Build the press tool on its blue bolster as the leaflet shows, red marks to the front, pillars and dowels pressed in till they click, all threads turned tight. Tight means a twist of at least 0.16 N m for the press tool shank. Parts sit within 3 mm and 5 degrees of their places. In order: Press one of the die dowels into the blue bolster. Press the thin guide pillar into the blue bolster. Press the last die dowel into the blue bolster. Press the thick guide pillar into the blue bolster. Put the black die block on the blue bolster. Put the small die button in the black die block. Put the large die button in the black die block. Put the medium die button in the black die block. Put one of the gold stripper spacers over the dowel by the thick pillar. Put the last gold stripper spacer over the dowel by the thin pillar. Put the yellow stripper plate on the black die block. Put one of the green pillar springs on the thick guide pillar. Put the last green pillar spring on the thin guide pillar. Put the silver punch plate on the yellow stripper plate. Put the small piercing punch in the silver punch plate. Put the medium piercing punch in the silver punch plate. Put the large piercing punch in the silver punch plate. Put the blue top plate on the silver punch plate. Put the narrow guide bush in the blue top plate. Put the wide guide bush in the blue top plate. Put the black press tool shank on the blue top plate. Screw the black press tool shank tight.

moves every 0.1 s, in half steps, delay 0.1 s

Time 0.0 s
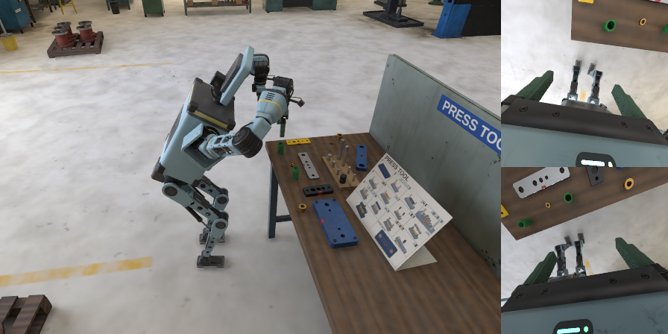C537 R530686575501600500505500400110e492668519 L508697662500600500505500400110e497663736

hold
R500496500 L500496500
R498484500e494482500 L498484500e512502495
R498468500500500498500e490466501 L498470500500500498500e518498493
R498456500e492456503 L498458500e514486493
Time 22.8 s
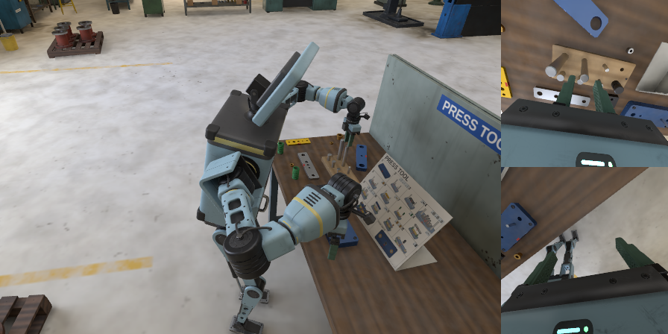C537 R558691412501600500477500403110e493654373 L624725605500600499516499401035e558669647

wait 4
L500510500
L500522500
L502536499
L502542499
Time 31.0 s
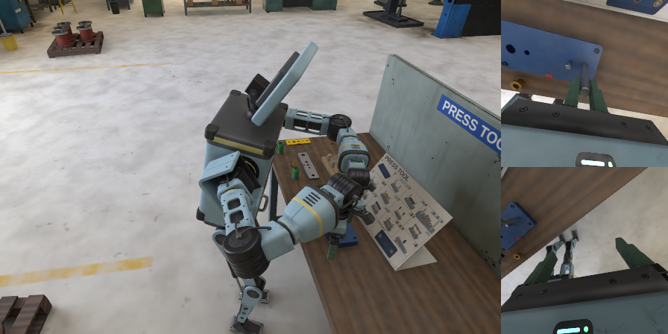C537 R557691412501600500477500403110e493654373 L593736478499600499516500401018e592673555

hold
hold
hold
L501514502
L501504502501500502510
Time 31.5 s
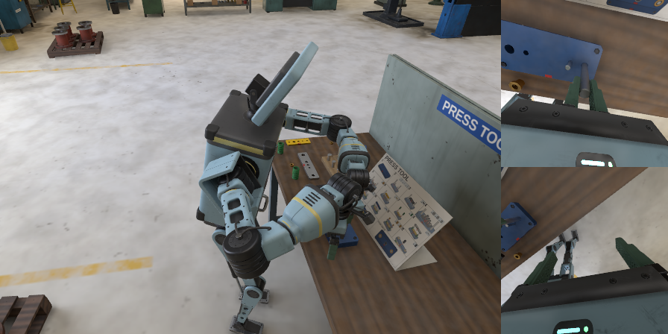C537 R557691412501600500477500403110e493654373 L593736478499600499516499401018e592674555

L500500500
hold
L498496501
L499498503
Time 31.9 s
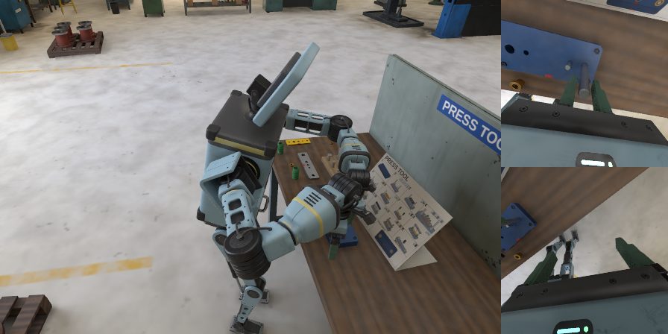C537 R558691412501600500477500403110e493654373 L593736478499600500516500401028e593674556

L500486500
L499468498499500498500e500474500
L499442498e500460500
L503426508e501458510
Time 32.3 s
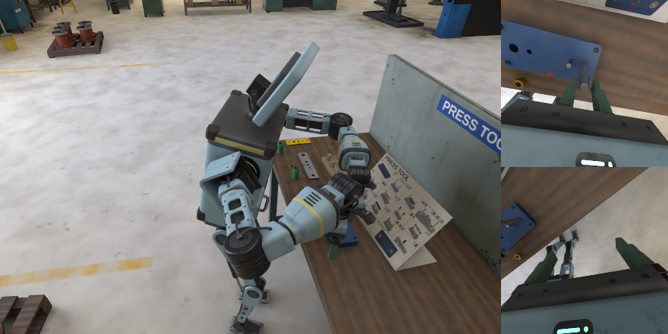C537 R558691412501600500477500403110e493654373 L593731478500600499516499401028e593671556

L514440544e509468543
L525470582e516482581
L532498606e515498601
L533510609e508506605
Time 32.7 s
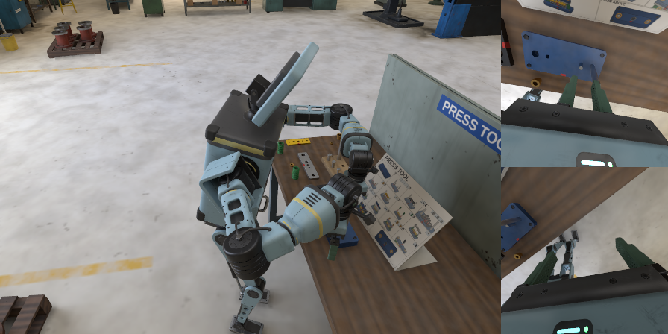C537 R558691411501600500477500403110e493654373 L597721490500600499516499401028e594664565

L532516607e499508604
L532520607e494510602
L532518607e487510600
L532518607e481510596
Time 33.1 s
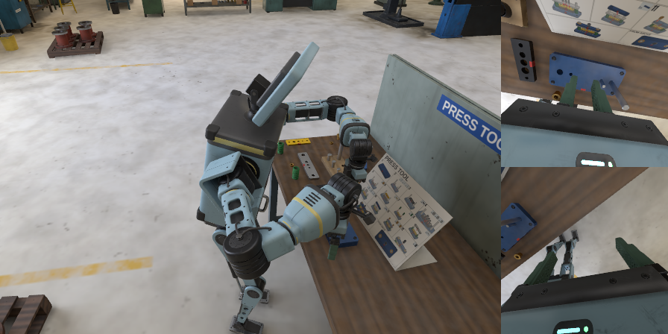C537 R558691412501600500477500403110e493654373 L604724513500600499516499401028e595666588

L532516607e474508594
L530520608e470510589
L532518607e465508585
L532518607e461508580
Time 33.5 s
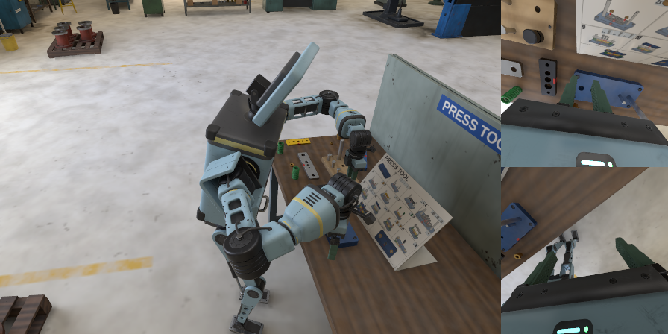C537 R558691412501600500477500403110e493654373 L611728536500600499516499401028e589668609

L532516607e459506574
L532520607e459508568
L534516607e457506562
L534516607e456506556
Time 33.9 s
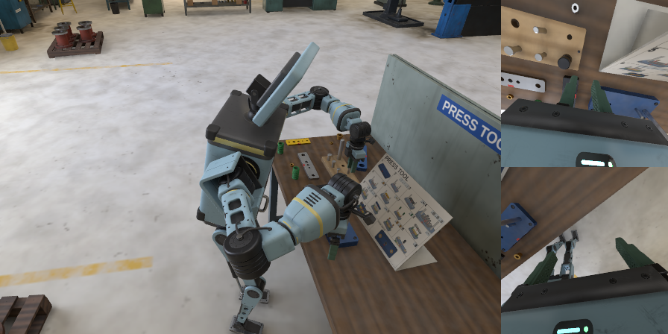C537 R558691412501600500477500403110e493654373 L618731559500600499516499401028e580669625

L532518606e458506549
L531524604e462508541
L527540586e470512530
L519558563e481516518
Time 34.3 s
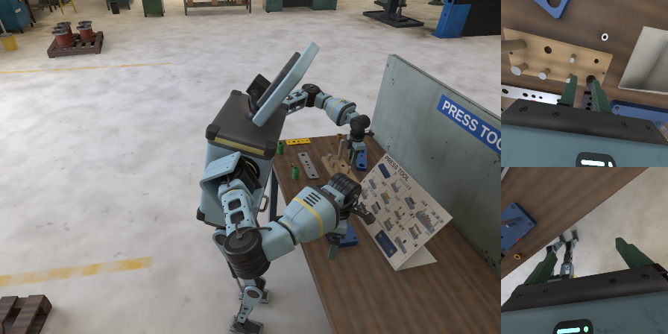C537 R558691412501600500477500403110e493654373 L625736582500600499516499401028e571671636

L510558535
L505540513
L501522502
hold
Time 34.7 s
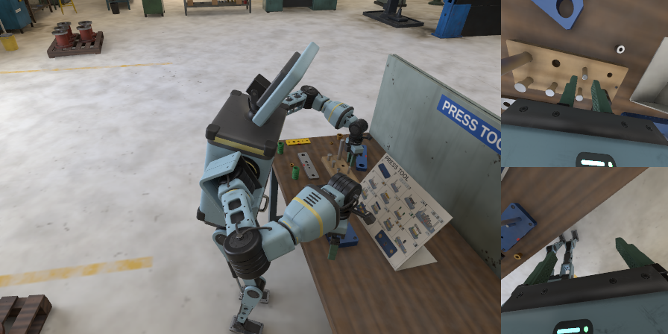C537 R558691412501600500477500403110e493654373 L627746588500600499516499401028e569674638

hold
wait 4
L501508497
L501520497
L502534499
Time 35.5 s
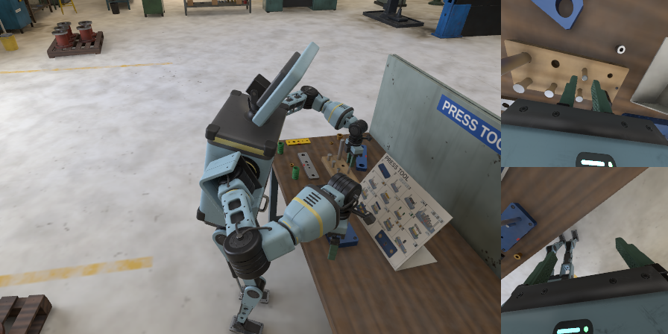C537 R558691412501600500477500403110e493654373 L627747588500600499516499401028e569674638

L503540501
L500536500
L500526500
L500514500
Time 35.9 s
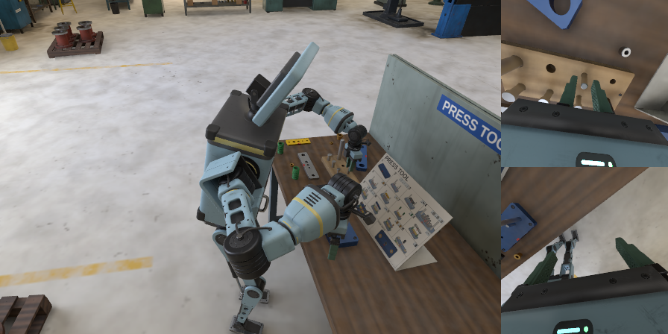C537 R558691412501600500477500403110e493654373 L627754588500600499516499401028e570677636

hold
hold
L500500500500500500472
hold
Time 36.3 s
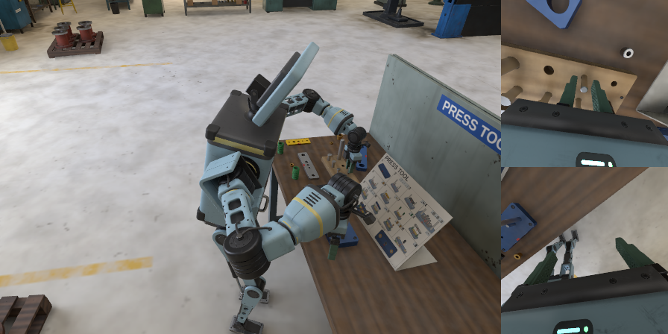C537 R558691412501600500477500403110e493654373 L627756588500600499516499401027e571678636

hold
hold
L500498500
L500486500
L500470500
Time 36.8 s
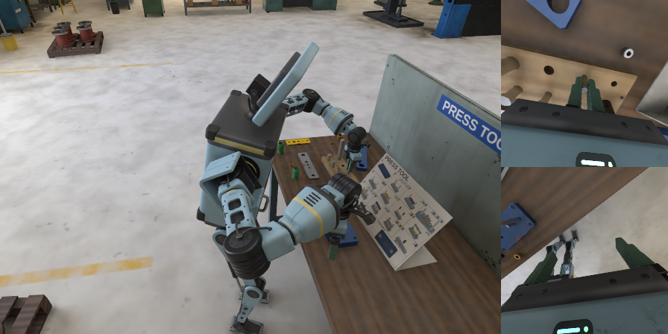C537 R558691412501600500477500403110e493654373 L627756588500600499516499401011e571678636

L500444500
L498422494
L486414473e499466503
L471422449
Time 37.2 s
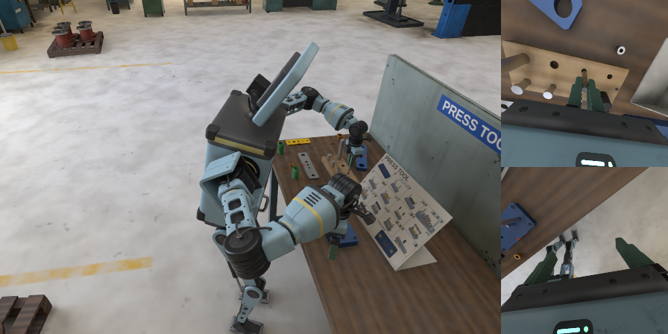C537 R558691412501600500477500403110e493654373 L627745588500600499516499401011e569674638

L460446425
L452476415
L450494409
L450502408e535498462
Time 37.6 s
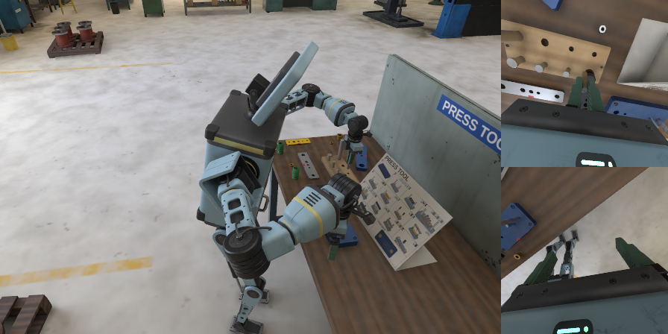C537 R558691412501600500477500403110e493654373 L619733573500600499516499401011e572670635

L447506406
L447506406
L449506406
L447508406e540504435
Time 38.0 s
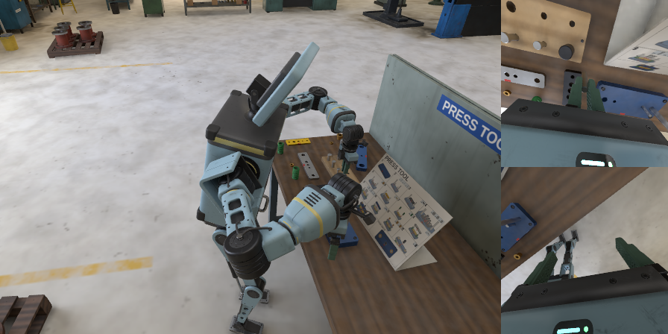C537 R558691412501600500477500403110e493654373 L608734554500600500516500401011e580671626

L447506406e540502428
L450504408e536504423
L450508408e534510418
L451514411e529512415
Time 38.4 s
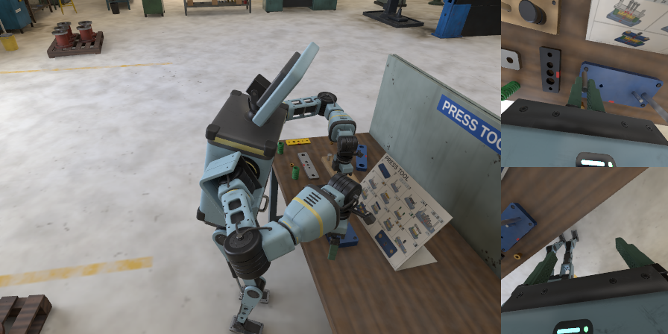C537 R558691412501600500477500403110e493654373 L597736533500600500516500401011e589672610

L459536428e521524429
L471552449498500501500e511530447
L484550474
L495536491
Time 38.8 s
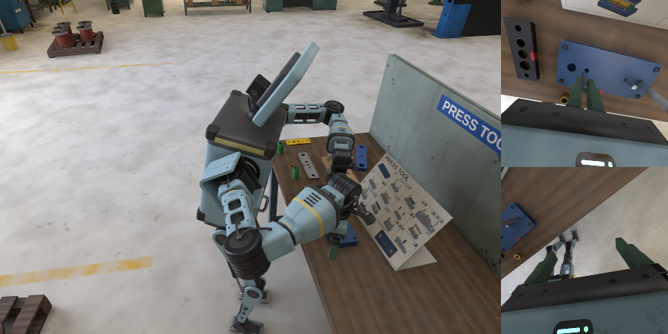C537 R558691411501600500477500403110e493654373 L588743518499600500516500401011e593676595

L500518500
hold
hold
L500500500
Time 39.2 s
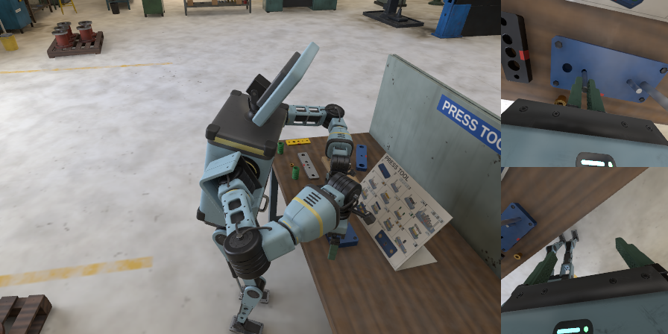C537 R558691412501600500477500403110e493654373 L588747517499600499516499401011e593679593

hold
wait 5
L500504500
L501506502
L501508502
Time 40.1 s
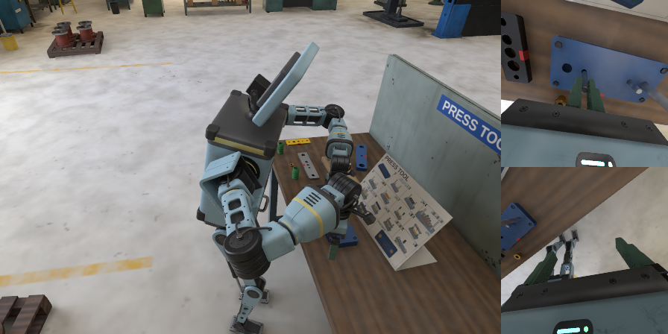C537 R558691412501600500477500403110e493654373 L588748517499600499516499401011e593679593

L501510502
L500512500502500499500
L500510500
L500510500
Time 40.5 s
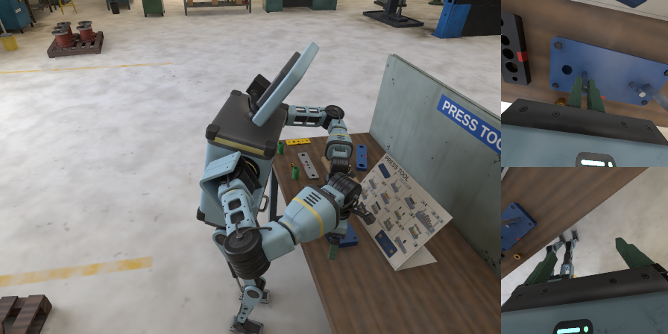C537 R558691412501600500477500403110e493654373 L588750517500600500516500401011e593681593

L500512500
L500512500
L500512500
L500514500
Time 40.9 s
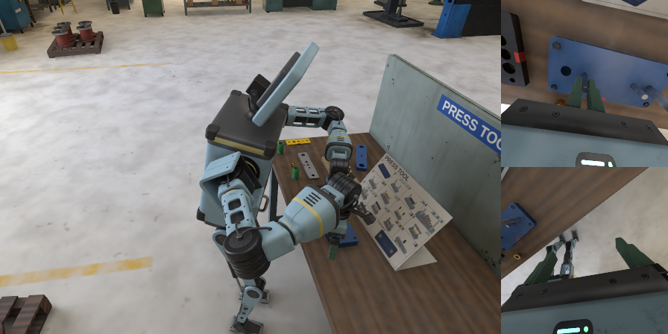C537 R558691412501600500477500403110e493654373 L588752517500600500516500401011e593682593

L500516500
L500516500
L500516500
L501520502
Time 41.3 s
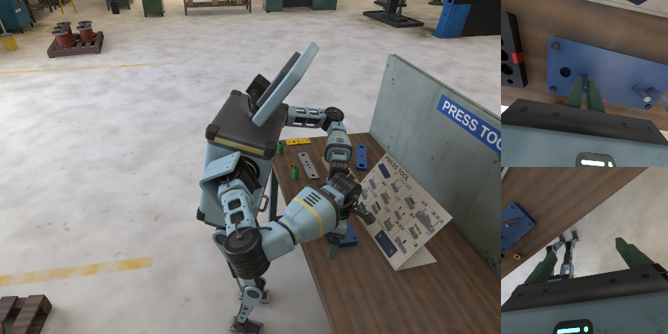C537 R558691412501600500477500403110e493654373 L588754517500600500516500401011e593683592

L501522502
L501526502
L500528500
L500528500
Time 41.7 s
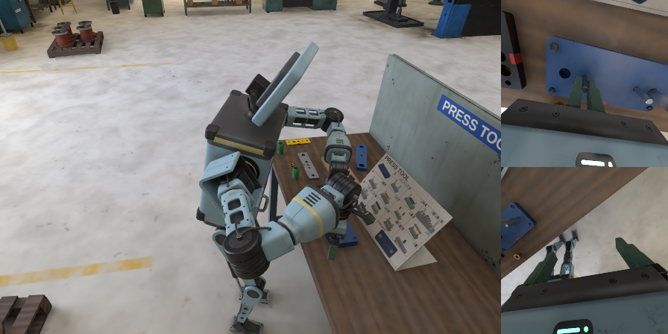C537 R558691412501600500477500403110e493654373 L588755517500600500516500401011e593684592

L501530502
L501534502
L499538503
R504502499 L504502499
L502500499
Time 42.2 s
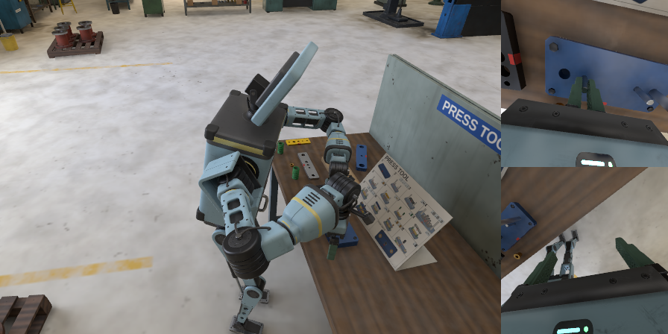C537 R557691412501600500477500403110e493654373 L588756517500600500516500401011e593684592

hold
hold
hold
hold
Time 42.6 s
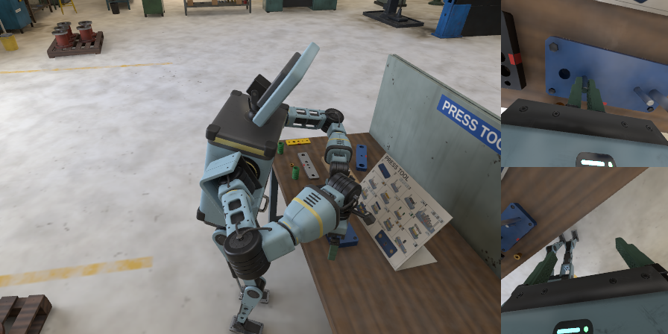C537 R558691412501600500477500403110e493654373 L588756517499600500516500401011e593684592

L500500500500500500510
hold
hold
L498502501
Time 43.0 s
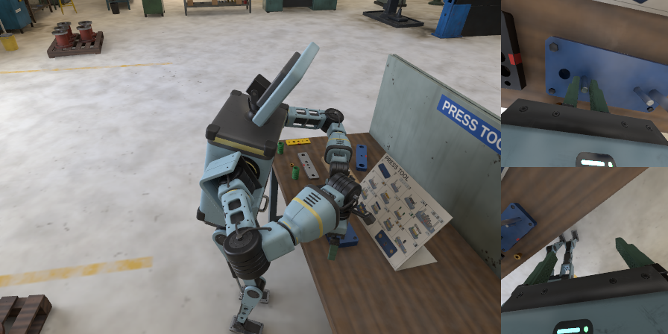C537 R558691412501600500477500403110e493654373 L588756517499600500516500401021e593684592

hold
L499490503
L501474502
L500448500
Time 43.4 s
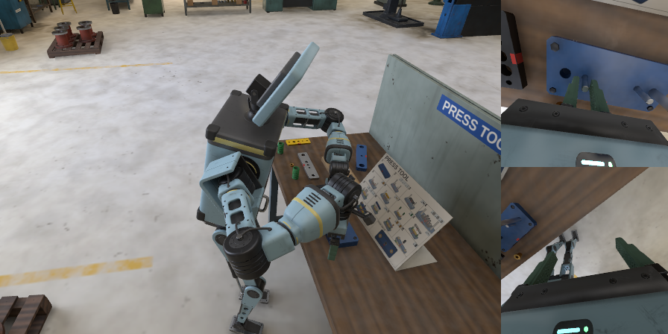C537 R558691412501600500477500403110e493654373 L588754517500600500516500401021e593684593

L501426502500500500518
R500500500 L512422534e496452542
L525438576e481456583
L532458601e469468603
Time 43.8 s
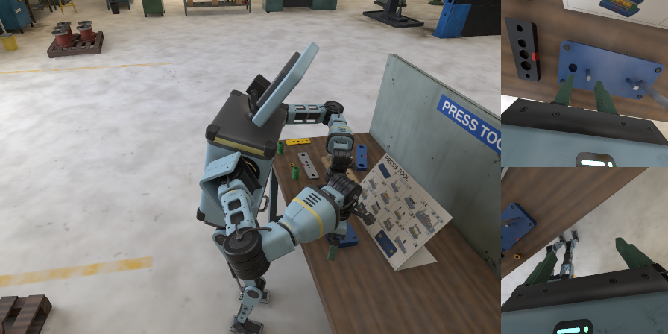C537 R558691411501600500477500403110e493654373 L589740522500600500516500401039e593677597

L533472605e461480603
L533478603500500500500e454486597
L534476600e448484593
L532476601
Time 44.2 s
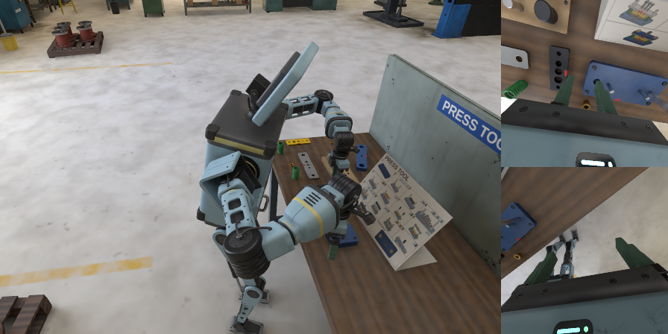C537 R558691412501600500477500403110e493654373 L596733544500600499516499401039e585671618

L533476603
L535476602
L535478602
L532478601
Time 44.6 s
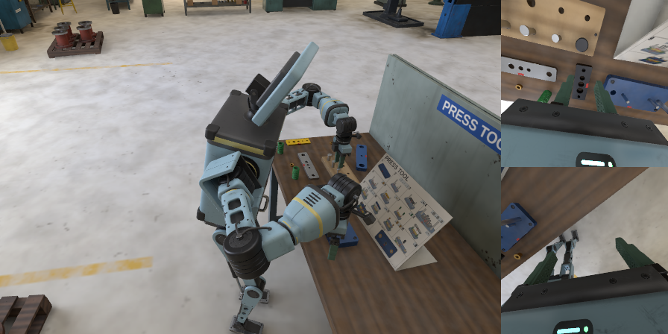C537 R558691412501600500477500403110e493654373 L604728566500600499516499401039e572669635

L533478603
L535478602
L535476602
L533476603500500500500
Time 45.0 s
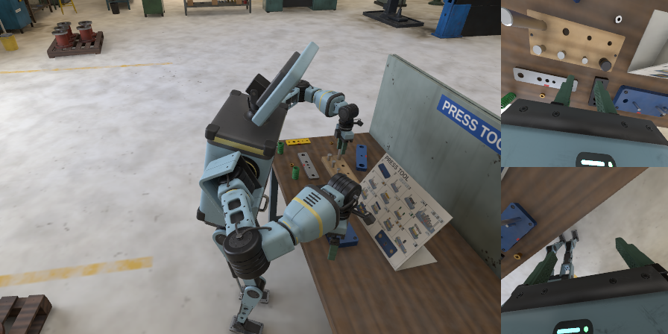C537 R558691412501600500477500403110e493654373 L611723588500600499516499401039e560668645

L535476602
L534478600
L533482599
L529504585
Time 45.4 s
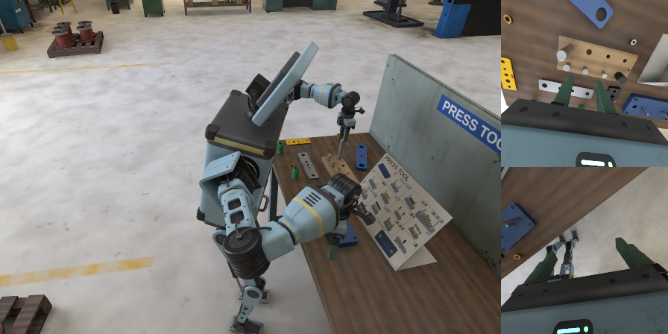C537 R558691412501600500477500403110e493654373 L618718610500600498516498401039e552668650

L521532565
L511544536
L505538513
L501522502
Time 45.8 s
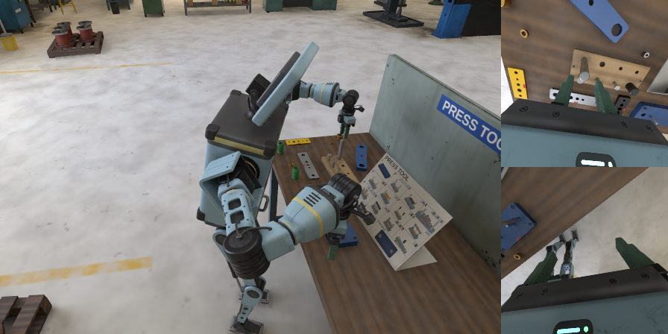C537 R558691412501600500477500403110e493654373 L622724622500600499516499401039e550669652

hold
L499502498
Le500492500
hold
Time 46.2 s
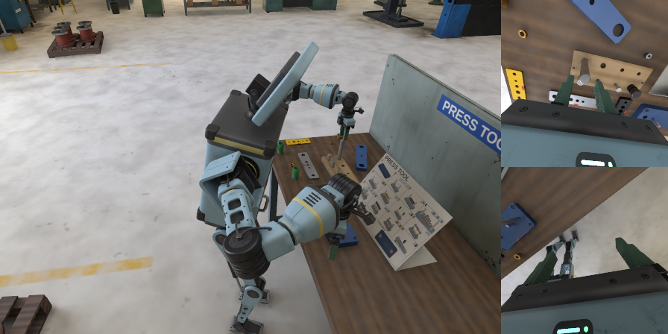C537 R558691412501600500477500403110e493654373 L622726622500600499516499401039e550670652

hold
hold
hold
L500508500
L500520500
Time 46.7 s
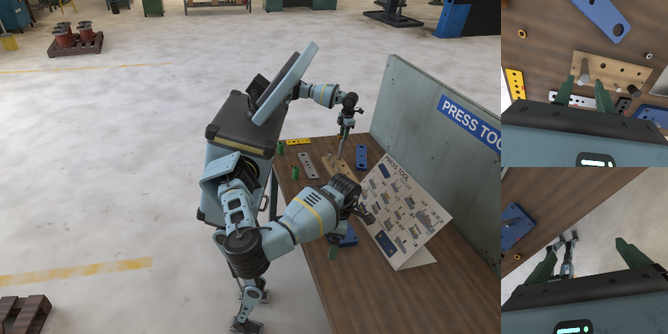C537 R558691412501600500477500403110e493654373 L622726622500600499516499401039e550669652

L499534498
L501542497
L500538500
L500526500500500500461
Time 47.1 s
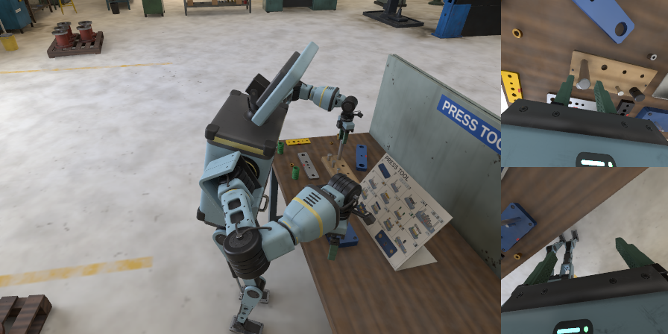C537 R558691412501600500477500403110e493654373 L622732621500600499516499401039e550670651

L500514500
hold
hold
L500498500
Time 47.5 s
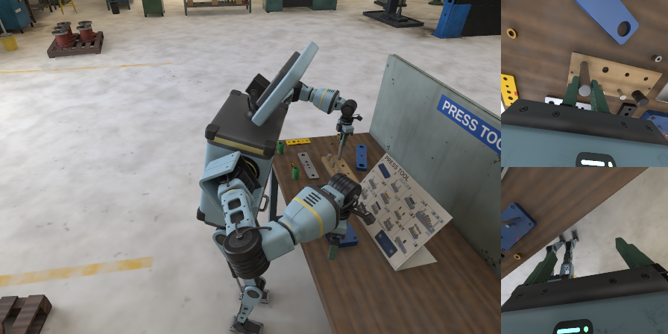C537 R558691412501600500477500403110e493654373 L622736622500600499516499401022e551670651

L500486500
L500466500
L500434500
L498408494
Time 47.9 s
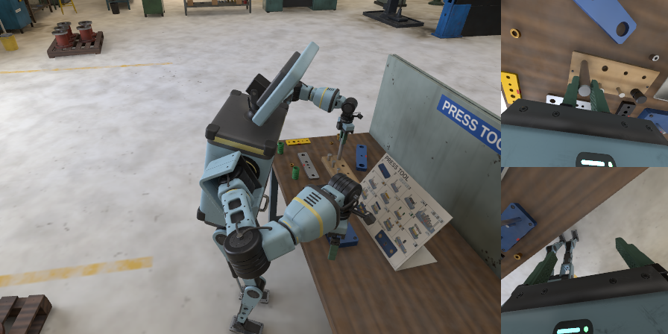C537 R558691412501600500477500403110e493654373 L622731622500600499516499401022e550670651

L487406464
L475420430
L467450408
L463476396e523488487
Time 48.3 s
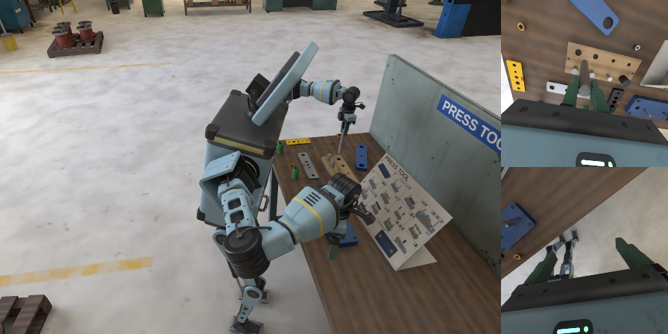C537 R558691412501600500477500403110e493654373 L618714612500600499516499401022e551667651

L460496393
L460502393
L460504393
L460504393
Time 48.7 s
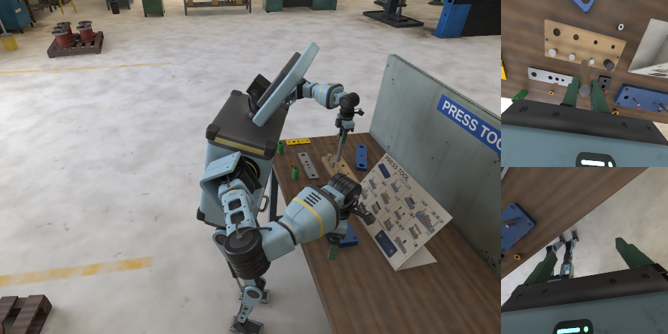C537 R558691412501600500477500403110e493654373 L610713590500600499516499401022e556666648

L460502393
L461502393e558488449
L460504393e560486442
L460502393e562488435
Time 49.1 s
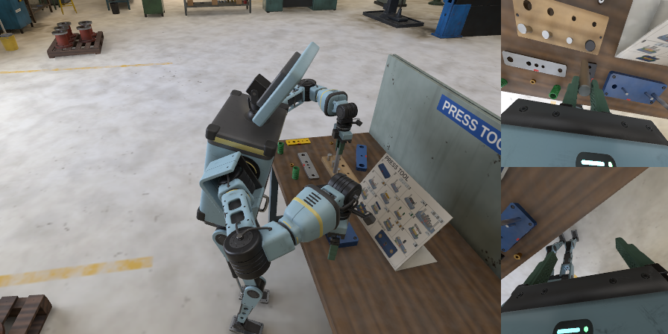C537 R558691412501600500477500403110e493654373 L601714567500600499516499401022e568665639

L460504393e563492426
L460504395e560492419
L460504395e557492411
L461508397e552496407
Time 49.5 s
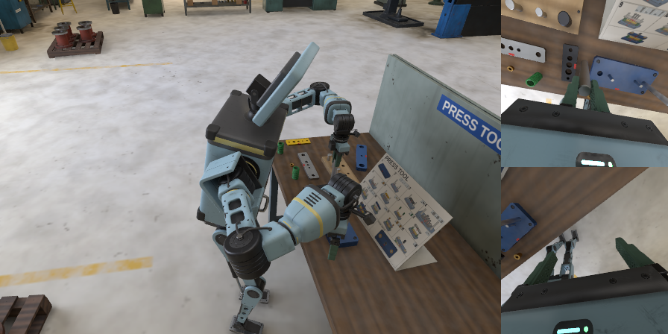C537 R558691412501600500477500403110e493654373 L592716544500600499516499401022e581663624

L467528414e540510417
L475548437e528522437
L486552467e514526463
L496536489e506520487
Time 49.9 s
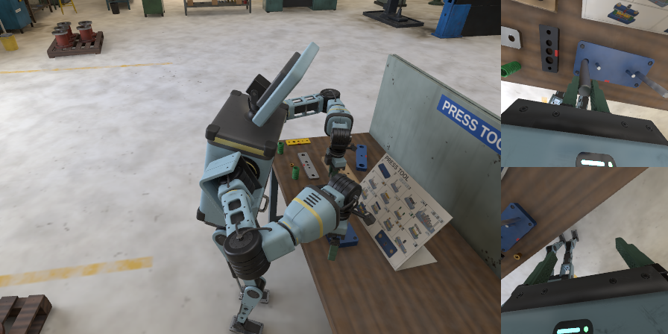C537 R558692411501600500477500403110e493654373 L586723527500600499516499401022e590664606

L502516499e499508498
hold
hold
hold
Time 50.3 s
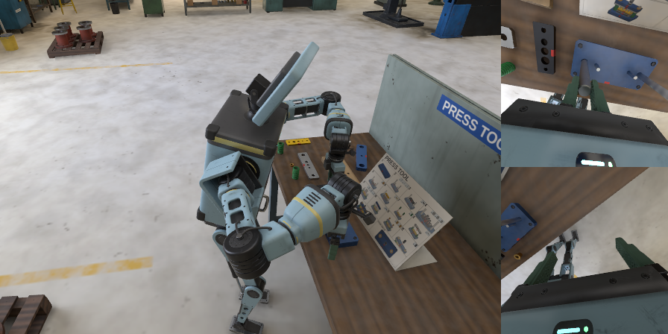C537 R558691412501600500477500403110e493654373 L586727527500600499516499401022e591667604

hold
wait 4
L500500500
L498502501
L498504501
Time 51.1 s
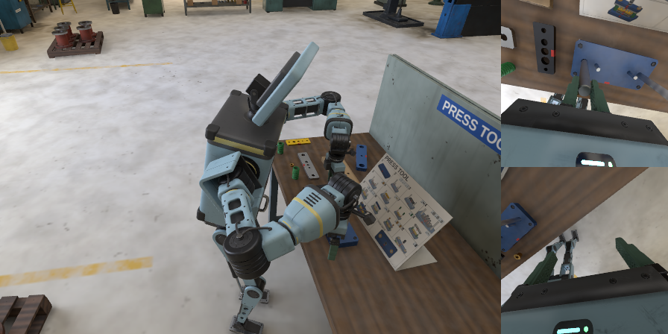C537 R558691412501600500477500403110e493654373 L586727527500600499516499401022e591667604

L498506501
L500508500501500502500
L500508500
L499508498
